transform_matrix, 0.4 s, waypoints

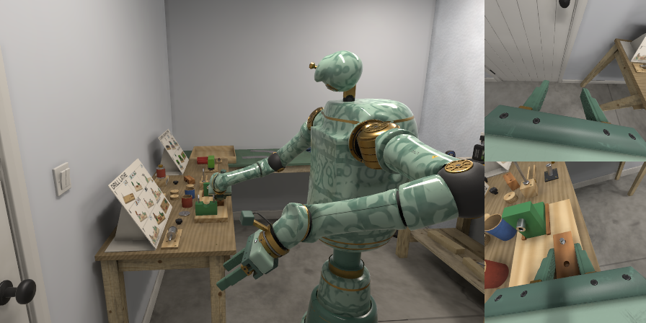R 465 -529 43, 0 -77 -64, -100 0 0, 35. L 448 391 203, 75 -16 -64, -21 -98 0, 61. Base. Camera 454 1013 619, -7 -97 -24, -100 7 -1
right matrix: 0.004 -1.000 -0.001 0.465 -0.638 -0.002 -0.770 -0.529 0.770 0.004 -0.638 0.043; gripper: 0.035
left matrix: 0.631 -0.211 0.747 0.448 -0.134 -0.977 -0.163 0.391 0.764 0.003 -0.645 0.203; gripper: 0.061
base: 0.000 0.000 0.000

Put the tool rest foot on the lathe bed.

right matrix: 0.005 -1.000 -0.001 0.464 -0.638 -0.002 -0.770 -0.528 0.770 0.005 -0.638 0.042; gripper: 0.046
